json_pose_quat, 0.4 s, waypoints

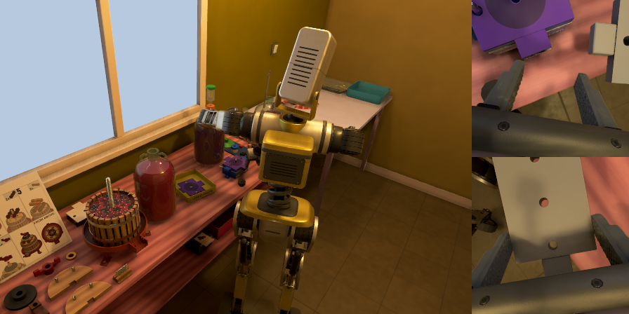R 460 79 104, -29 32 -90, 75 67 0, 89. L 318 170 94, 37 25 -89, 56 -83 0, 58. Base. Camera -1122 -25 999, 84 17 -52, 23 -97 7
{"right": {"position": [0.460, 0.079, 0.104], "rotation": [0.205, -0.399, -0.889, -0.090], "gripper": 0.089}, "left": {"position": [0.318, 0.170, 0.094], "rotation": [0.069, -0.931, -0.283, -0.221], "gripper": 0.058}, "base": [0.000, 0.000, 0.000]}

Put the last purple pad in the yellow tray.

{"right": {"position": [0.482, 0.091, 0.144], "rotation": [0.182, -0.579, -0.783, -0.133], "gripper": 0.079}, "left": {"position": [0.328, 0.192, 0.094], "rotation": [0.169, -0.841, -0.419, -0.298]}}
